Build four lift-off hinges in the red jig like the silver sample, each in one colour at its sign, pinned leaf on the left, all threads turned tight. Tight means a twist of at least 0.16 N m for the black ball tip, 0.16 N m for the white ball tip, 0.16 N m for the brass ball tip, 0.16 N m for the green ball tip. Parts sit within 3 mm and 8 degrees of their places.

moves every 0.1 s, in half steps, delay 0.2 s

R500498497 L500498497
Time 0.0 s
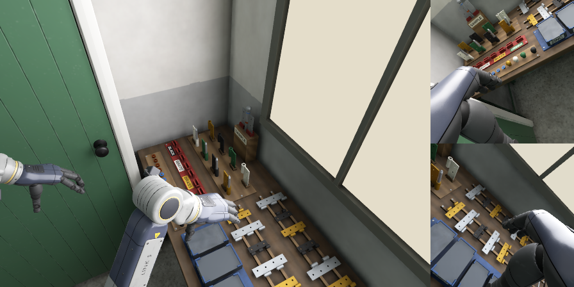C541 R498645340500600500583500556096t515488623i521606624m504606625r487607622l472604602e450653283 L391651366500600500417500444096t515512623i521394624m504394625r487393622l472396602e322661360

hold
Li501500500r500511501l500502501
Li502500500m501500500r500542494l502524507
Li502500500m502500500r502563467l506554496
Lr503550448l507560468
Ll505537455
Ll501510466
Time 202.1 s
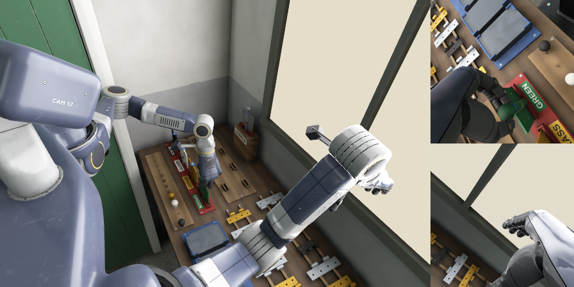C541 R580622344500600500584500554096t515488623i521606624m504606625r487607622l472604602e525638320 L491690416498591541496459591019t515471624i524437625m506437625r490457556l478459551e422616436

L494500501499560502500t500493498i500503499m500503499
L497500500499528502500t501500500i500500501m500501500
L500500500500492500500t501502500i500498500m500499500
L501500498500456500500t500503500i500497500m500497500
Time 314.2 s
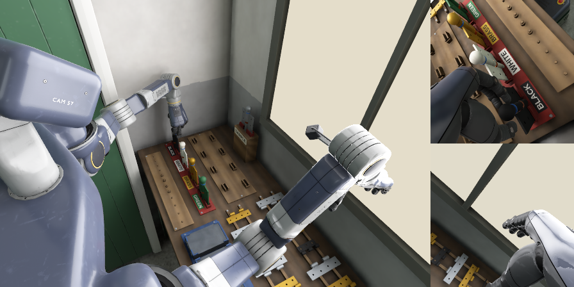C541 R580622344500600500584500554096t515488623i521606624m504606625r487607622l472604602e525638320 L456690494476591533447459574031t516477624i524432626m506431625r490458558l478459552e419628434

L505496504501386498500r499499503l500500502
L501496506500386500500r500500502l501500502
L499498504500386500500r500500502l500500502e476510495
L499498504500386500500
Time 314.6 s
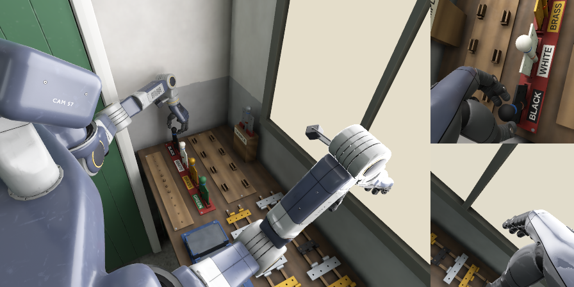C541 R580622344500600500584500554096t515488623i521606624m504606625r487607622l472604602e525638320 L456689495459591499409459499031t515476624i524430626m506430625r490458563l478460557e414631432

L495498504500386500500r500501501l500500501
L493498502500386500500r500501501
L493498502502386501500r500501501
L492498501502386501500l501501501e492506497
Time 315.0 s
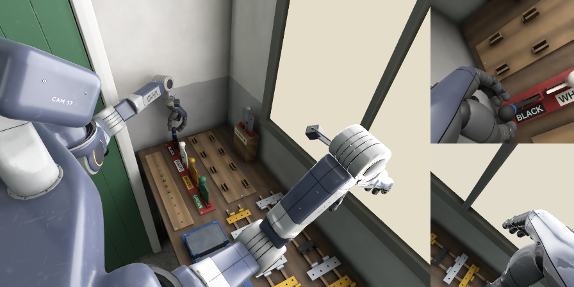C541 R580622344500600500584500554096t515488623i521606624m504606625r487607622l472604602e525638320 L456690495470591471434459437031t515476624i524430626m506430625r490459565l478460559e409634430

L493498500500386500500
L491496498500386500500
L491498496500386500500e510504500
L490498493500386500500e514502501
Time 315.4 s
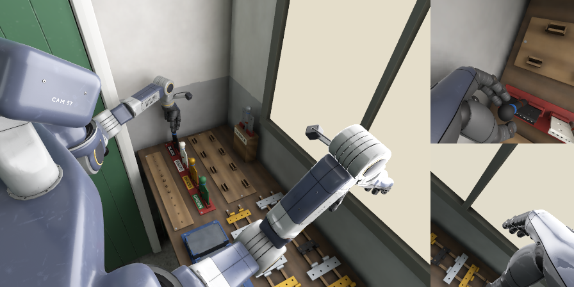C541 R580622344500600500584500554096t515488623i521606624m504606625r487607622l472604602e525638320 L455690495501591459504459409031t515476624i524430626m506430625r490460566l479461560e408637429

L493498492500390500500t500496500i499505500m500504500e522502501
L494498491500406500500t500495500i499506500m500505500
L495498494502426501500i500506500m500505500
L496498495500458500500t500496500i500506500m500505500
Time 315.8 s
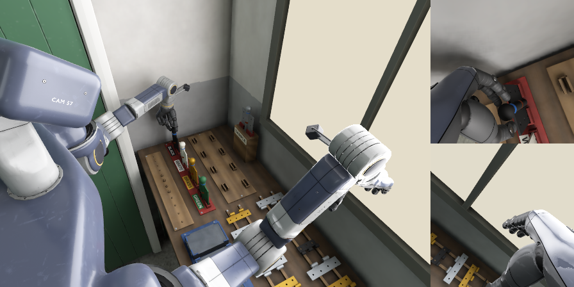C541 R580622344500600500584500554096t515488623i521606624m504606625r487607622l472604602e525638320 L455690495531591473569459441027t515474624i524433626m506432625r490460566l479461560e410638429

L498498496500484500500t500501500i500501500m500505500
Lt500497499i499502499m500502499
Lt501490497i499504498m500503498r500500498l500500498
Lt501486496i499506498m500504497r500500497l501500497
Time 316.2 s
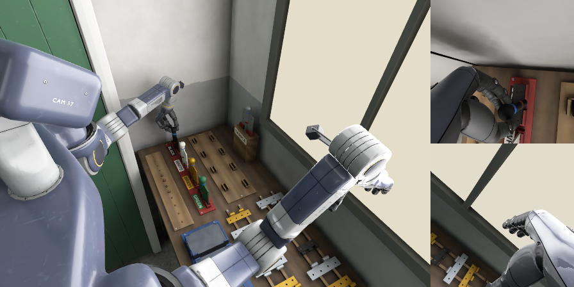C541 R580622344500600500584500554096t515488623i521606624m504606625r487607622l472604602e525638320 L455690495537591483583459462022t515473625i524437626m506437626r490460566l479461560e412638429

Lt501489498i499505499m500503499r500500497
L500498497500506500500m500504499r500500497l501499497
L500496500500530500500t501491498i499506499r500500497
L502498501500556500500r500500497l500500498
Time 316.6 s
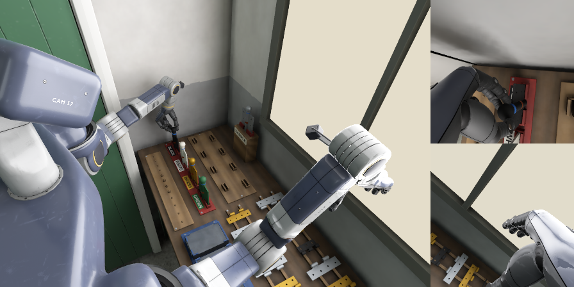C541 R580622344500600500584500554096t515488623i521606624m504606625r487607622l472604602e525638320 L455690495537591483583459461020t515471624i524437626m506436625r490460563l479461557e412638429

L503498502500584500500m500504498r500500497l500500498e484492501
L506498502500604500500
L507498500500612500500r500499498l500499498
L508498499500614500500t501489497r500499498l500499498e490490503
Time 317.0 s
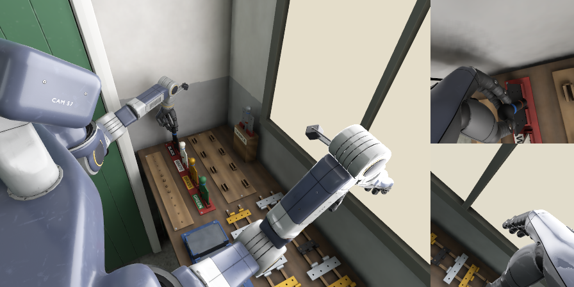C541 R580622344500600500584500554096t515488623i521606624m504606625r487607622l472604602e525638320 L455690495524591467554459427020t515472624i524437626m506436625r490460559l479460554e409637429

L508498496501614498500t501488497i499507498m500505498
L509498494501614498500t501487496r499499499l500499499
L508498493500614500500t500486496i499508497m500506498l500499499
L507498490500616500500r500499499e517484508
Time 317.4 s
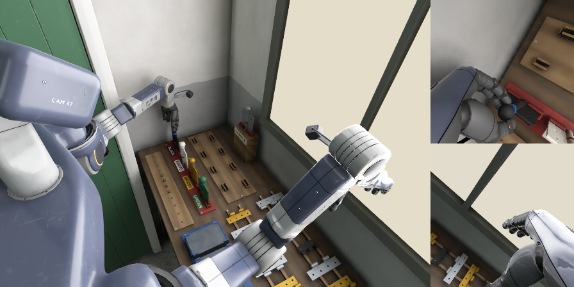C541 R580622344500600500584500554096t515488623i521606624m504606625r487607622l472604602e525638320 L456690495487591461471459413020t516471624i524437626m506436625r490459557l479459552e408635430

L506498489501616498500r500498499e518484509
L504498488501614498500e523484510
L502498487500614500500
L500498487500614500500
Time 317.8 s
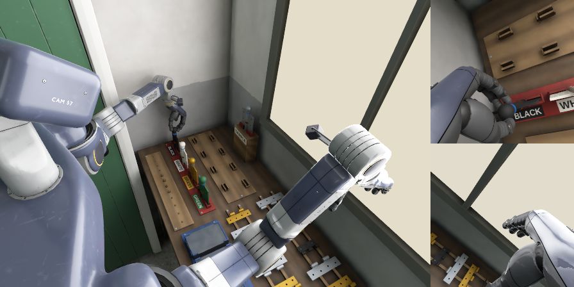C541 R580622344500600500584500554096t515488623i521606624m504606625r487607622l472604602e525638320 L456690495464591480420459456019t515471624i524437625m506437625r490458556l478458551e411632432

L498498486501614498500
L495498486501614498500
L494498488500616500500
L492498491500616500500e528480506
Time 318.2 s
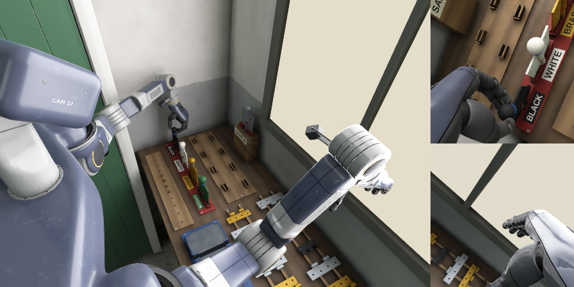C541 R580622344500600500584500554096t515488623i521606624m504606625r487607622l472604602e525638320 L456690494464591518418459540019t515471624i524437625m506437625r490457556l478458551e416630433

L492498491500614500500e520480507
L490498493500610500500
L492498494500594500500
L494498495499574502500t500490497i499505498m500504498
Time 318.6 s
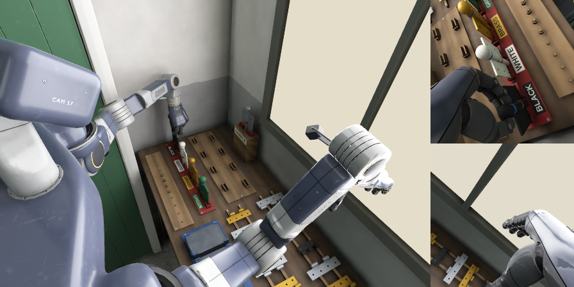C541 R580622344500600500584500554096t515488623i521606624m504606625r487607622l472604602e525638320 L456690494490591540477459588019t515471624i524437625m506437625r490457556l478458551e419627434

L495498496499542502500t500496499i500502499m500501499
L498496496500510500500t500501500i500499500m500499500
L501496496500474500500t500502500i500498500m500498500
L504498495500442500500t500503500i500497500m500497500
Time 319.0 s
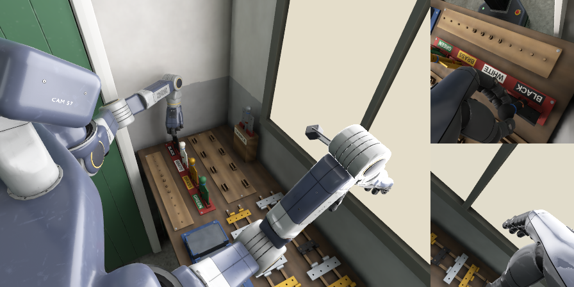C541 R580622344500600500584500554096t515488623i521606624m504606625r487607622l472604602e525638320 L455690494503591541508459591021t516472624i524437625m506436625r490457556l478458551e419627434

L507498498500414500500t500504500i500496500m500496500
L506498499500396500500t500503500e503500500
L507498500500388500500t500501500i500497500m500497500r500501504l500501503
L505498504501386498500
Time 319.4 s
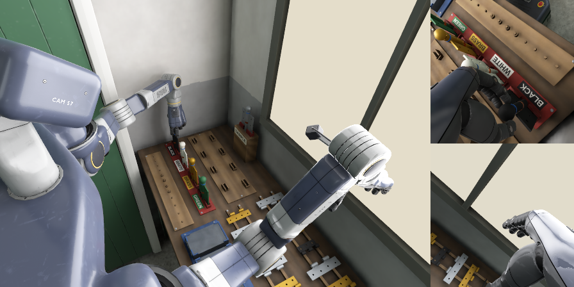C541 R580622344500600500584500554096t515488623i521606624m504606625r487607622l472604602e525638320 L456690494480591535456459580029t515476624i524432625m506432625r490457556l478458551e420627434

L505498504501386498500r500503504l501502506
L502496504500386500500r500501505e476512495
L502496504500386500500r500501505l500500503
L499498504502386501500r500500504l500500502
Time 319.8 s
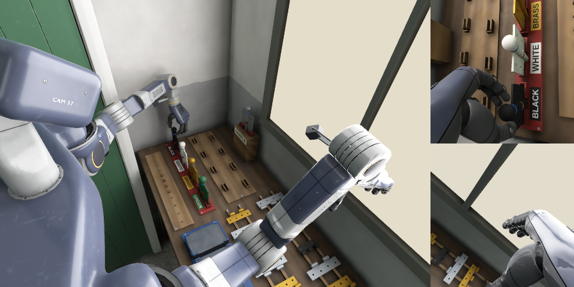C541 R580622344500600500584500554096t515488623i521606624m504606625r487607622l472604602e525638320 L456690495460591508411459519031t515476624i524431625m506430625r490460562l479461557e415630433

L498498506502386501500
L496498505500386500500e479508494
L493498502500386500500r500500501l500500501
L492498501500386500500
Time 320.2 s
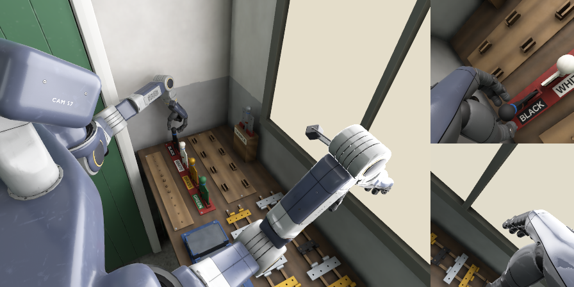C541 R580622344500600500584500554096t515488623i521606624m504606625r487607622l472604602e525638320 L456690495465591479422459453031t515476624i524431625m506430625r490460565l478461559e410633431

L492498501501386498500
L493498500500386500500e500506497
L491496498500386500500
L491496496502386501500
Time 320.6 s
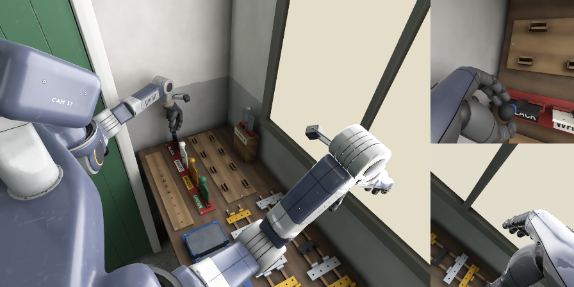C541 R580622344500600500584500554096t515488623i521606624m504606625r487607622l472604602e525638320 L456690495497591459494459409031t515476624i524431625m506430625r490460566l478461559e407636429

L490498493500386500500
L493498492500390500500t500496500i500504500m500504500e523500503
L494498491500406500500e524496505
L495498494500426500500t500496500i500505500m500505500e522496504
